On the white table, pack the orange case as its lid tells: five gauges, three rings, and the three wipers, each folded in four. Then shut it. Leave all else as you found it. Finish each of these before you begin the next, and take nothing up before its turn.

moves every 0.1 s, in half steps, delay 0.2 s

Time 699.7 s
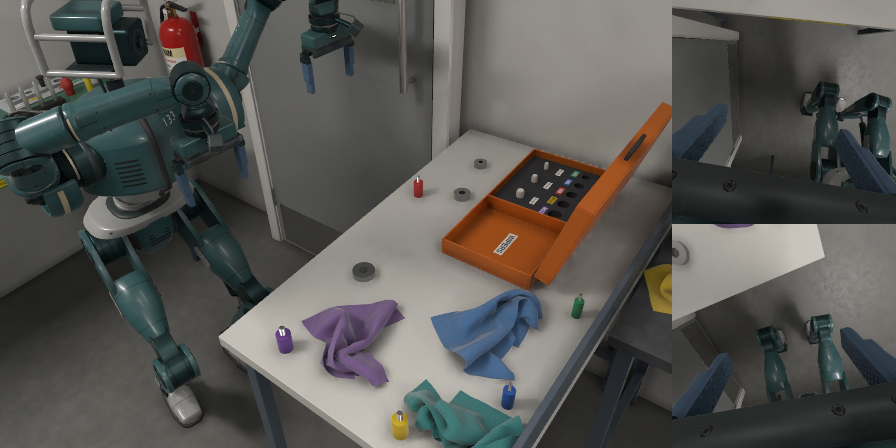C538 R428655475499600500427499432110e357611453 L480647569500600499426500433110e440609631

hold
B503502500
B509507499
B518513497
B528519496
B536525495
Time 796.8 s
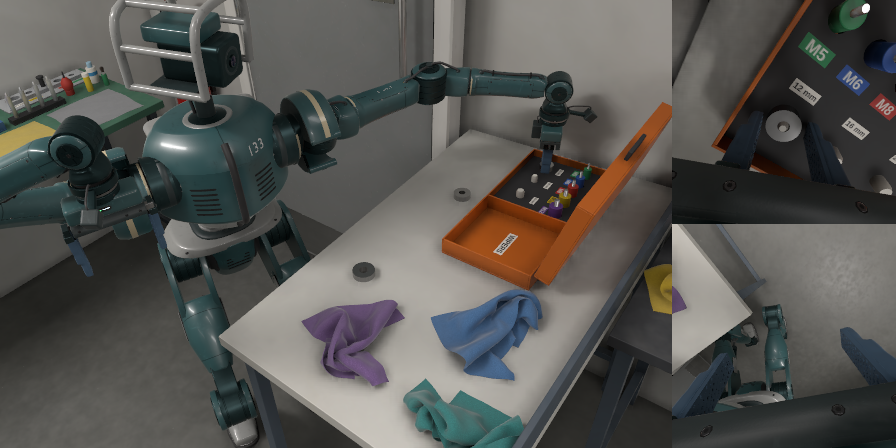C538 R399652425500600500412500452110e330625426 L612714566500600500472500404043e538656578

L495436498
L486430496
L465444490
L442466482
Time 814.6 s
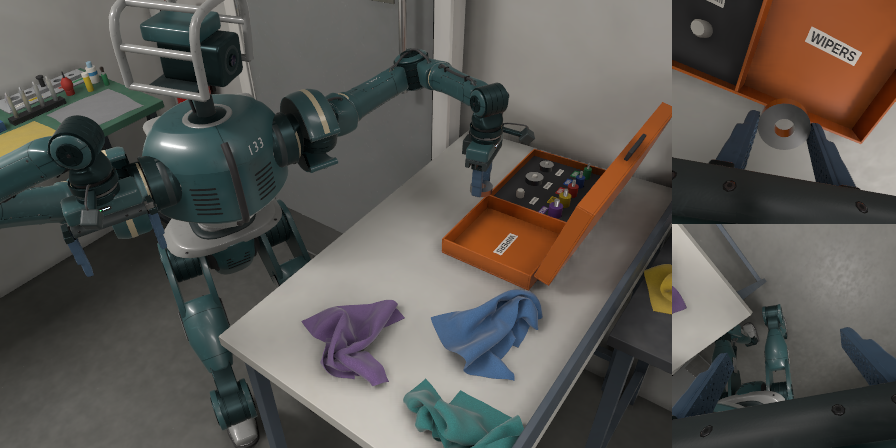C538 R399652425500600500412500452110e329625426 L565695522499600500454499411049e530651588

L580498544500484500500
L576498542502484499500
L562498532502488499500
L541498520499492498500
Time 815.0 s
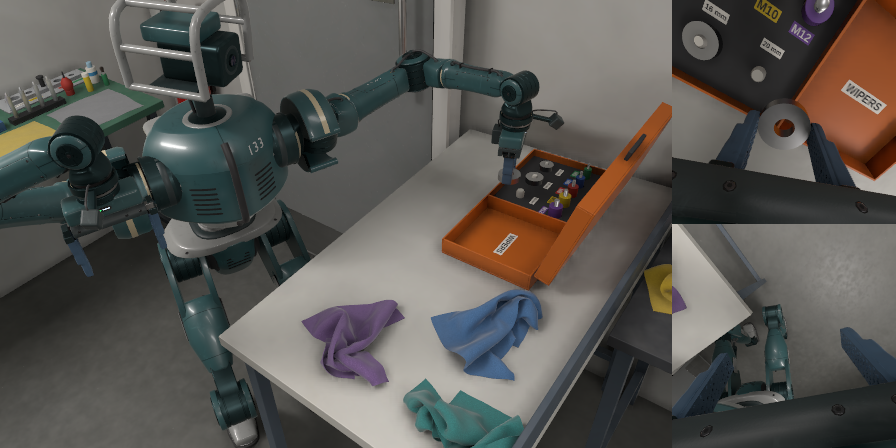C538 R399652426500600500412500452110e329625426 L582695533499600500465499406049e531652586

L518500508
hold
L499498498502500499500
hold
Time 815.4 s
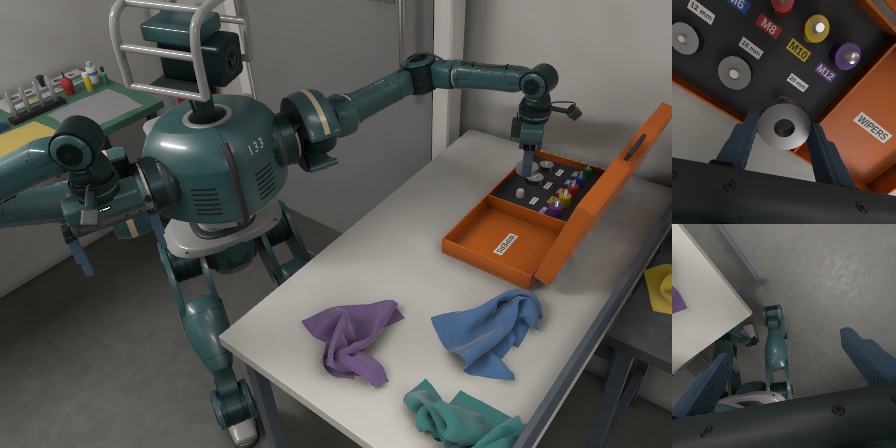C538 R399652425500600500412500452110e329625426 L592695538500600499472499404049e533652584

hold
L498508501
L497520502
L494528501
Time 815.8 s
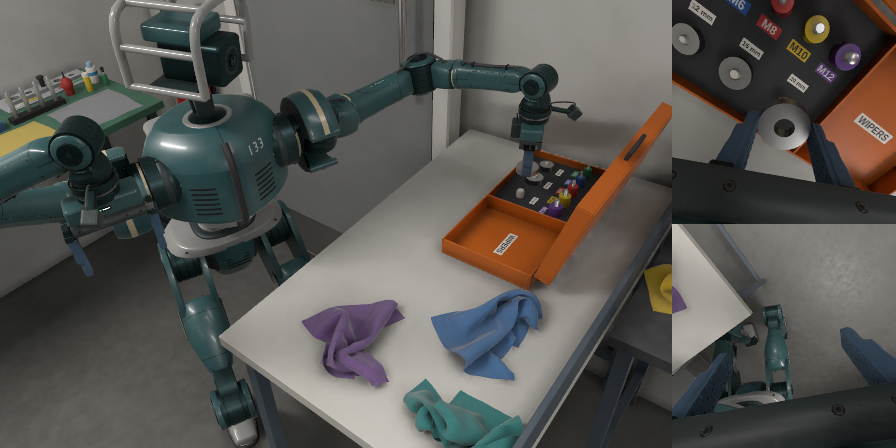C538 R399652425500600500412500452110e330625426 L592695538500600500472500404049e534652584

L492534502
L492536502
L494534501
L497526502
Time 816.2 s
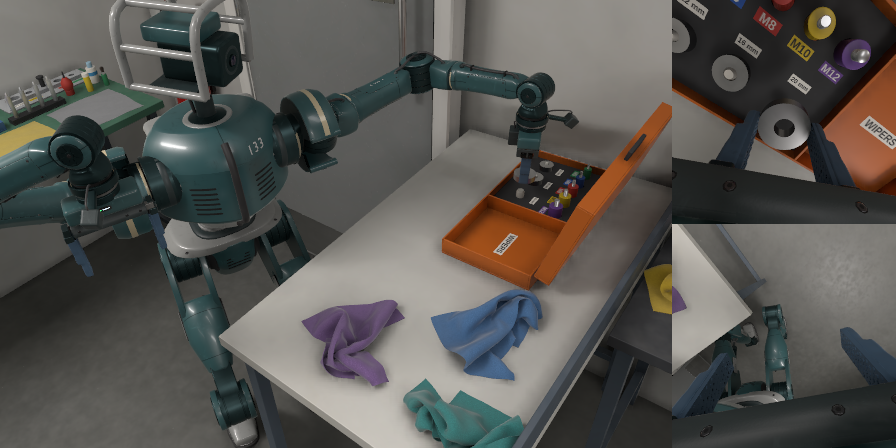C538 R399652425500600500412500452110e330625426 L591701538500600500472500404049e532652585

L499518503
L500508500
hold
hold
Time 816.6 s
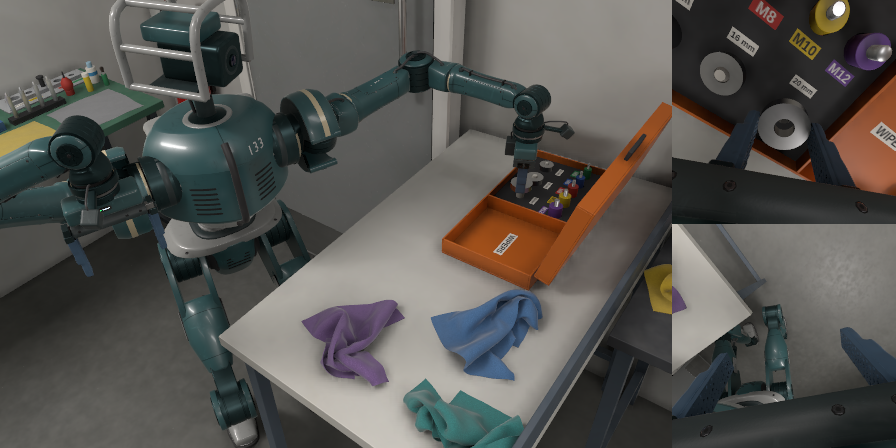C538 R399652425500600500412500452110e330625426 L590707538500600500472500404049e532651586

hold
L500500500
L500504500
L500508500
L500510500
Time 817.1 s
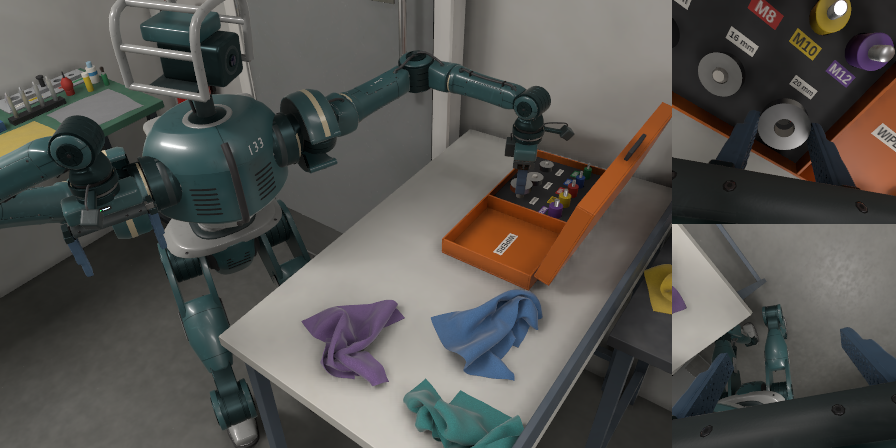C538 R399652425500600500412500452110e330625426 L590708538500600500472500404049e532651586

L498510501
L498510501
L500510500
L500510500
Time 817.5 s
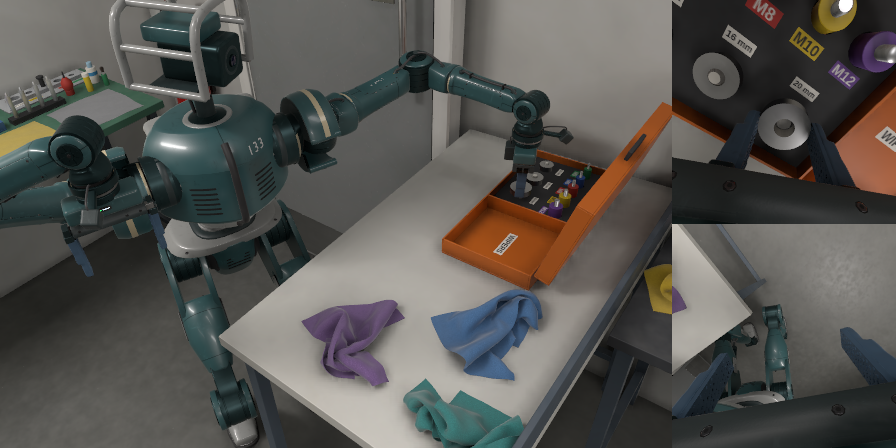C538 R399652425500600500412500452110e329625426 L590710538500600500472500404049e532651586

L500510500
L500510500
L500510500
L500508500
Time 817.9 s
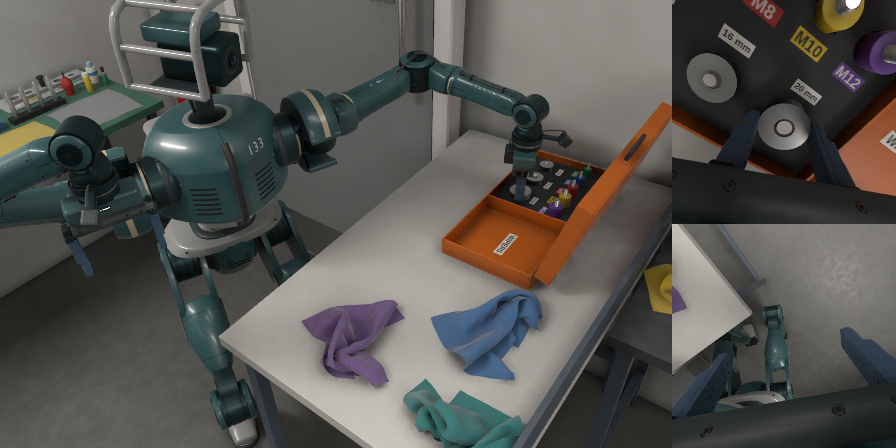C538 R399652425500600500412500452110e330625426 L590713538500600500472500404049e532651586

L500508500
hold
L500500500
hold
hold
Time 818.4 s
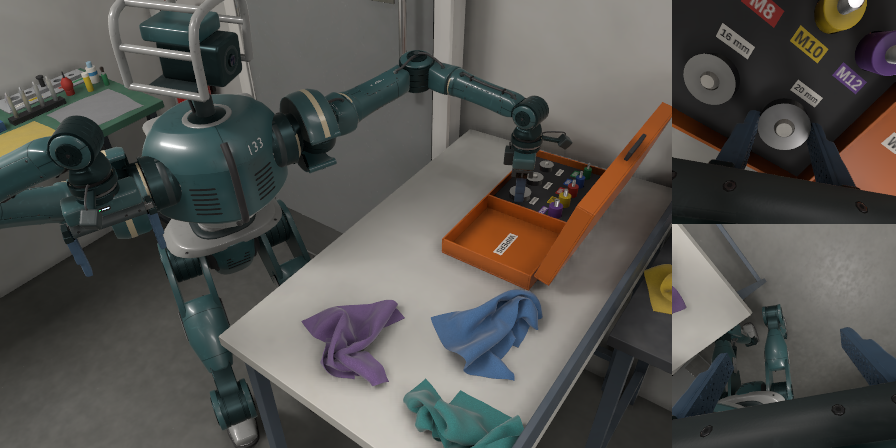C538 R399652425500600500412500452110e329625426 L590714538500600500472500404049e532651586

hold
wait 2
L500500500500500500511
hold
hold
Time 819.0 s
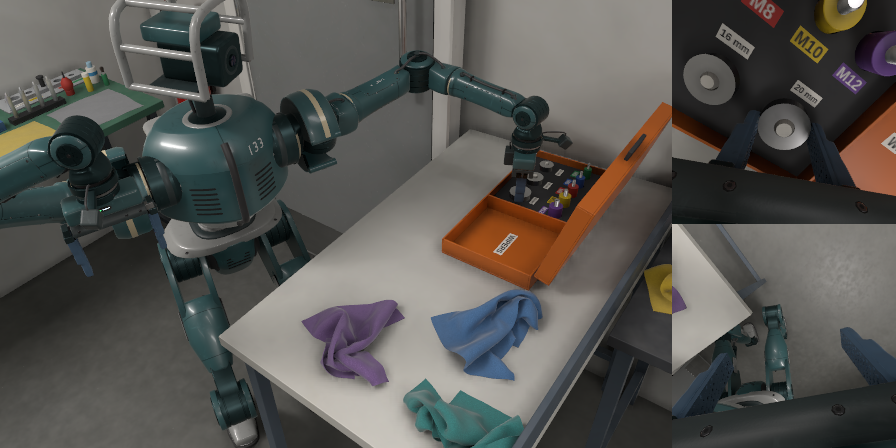C538 R399652425500600500412500452110e329625426 L590714538500600500472500404051e532651586

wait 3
R500496500 L500498500
R500488500e500488500 L500488500e500488500
R500474500e500472500 L500474500e500472500
R500460500e500460500 L500460500e500460500
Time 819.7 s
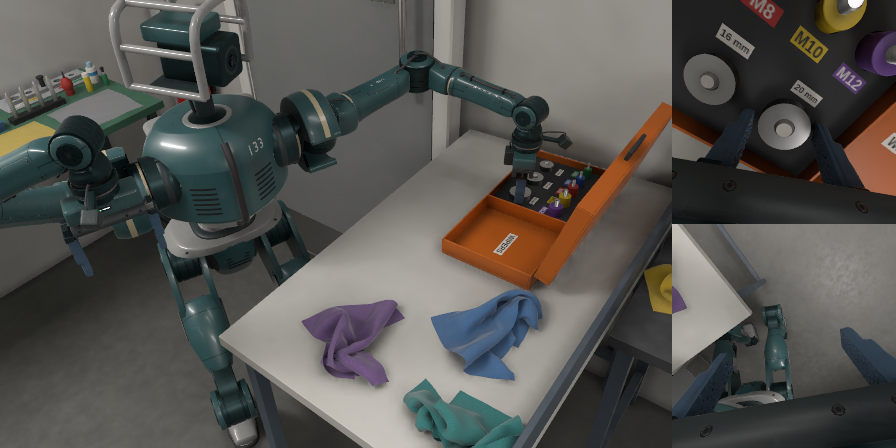C538 R399652425500600500412500452110e330625426 L590714538500600500472500404060e532651586

R500450500e502456499 L500450500e500458500
R500448500e503454501 L498448501e500458500
R500456500e500458500 L500456500e500458500
R500460500e500460500 L500462500e502458499
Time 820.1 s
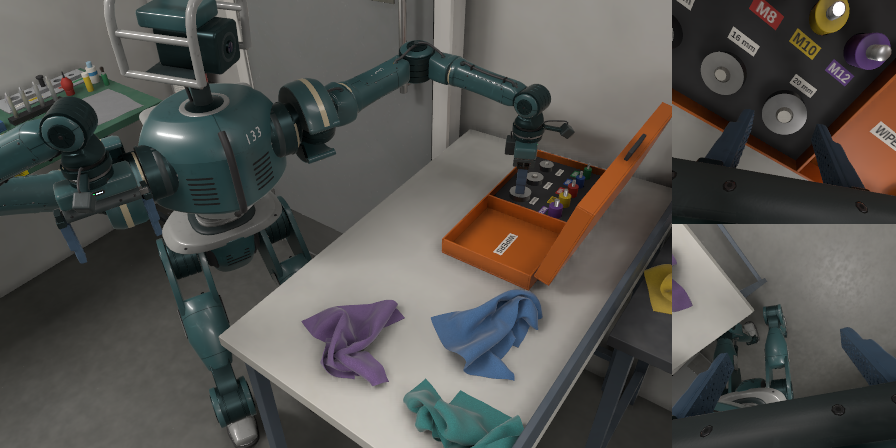C538 R399643425500600500412500452110e330617426 L590705538500600500472500404060e532644586

R500464500e500462500 L500464500e502460499
R500460500e500460500 L500460500e500462500
R500460500e500460500 L500458500e500460500
R500462500e500460500 L500462500e502460499
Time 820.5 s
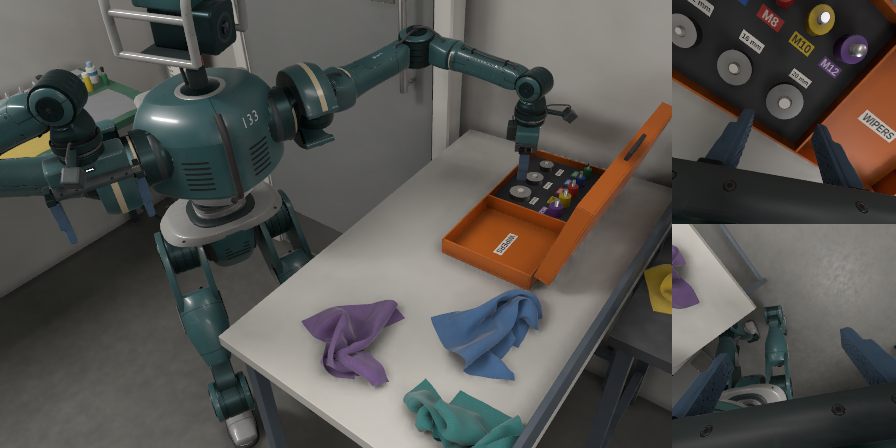C538 R399634425500600500412500452110e330608426 L590696538500600500472500404060e532635586

R500462500e500460500 L500462500e500460500
R500466500e497462499 L500464500e502458499
R500476500e497468499 L500476500e502464499
hold
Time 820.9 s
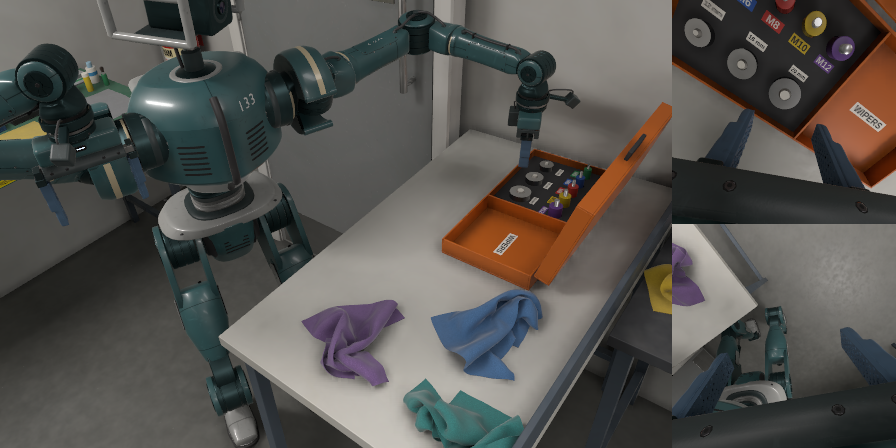C538 R399625425500600500412500452110e330599426 L590687538500600500472500404060e532626586

hold
hold
hold
hold
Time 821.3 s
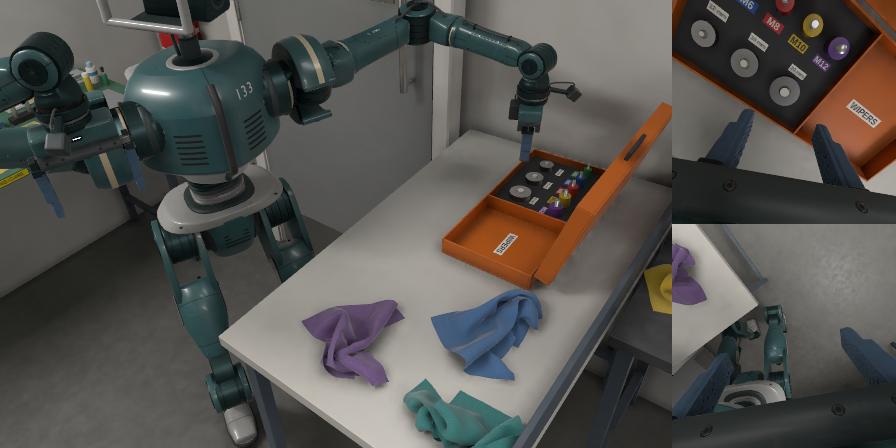C538 R399622425500600500412500452110e329595426 L590684538500600500472500404060e532621586

L491496492500508500475
L481494483500518500500
L474494478500526500500
L469492474499530503500
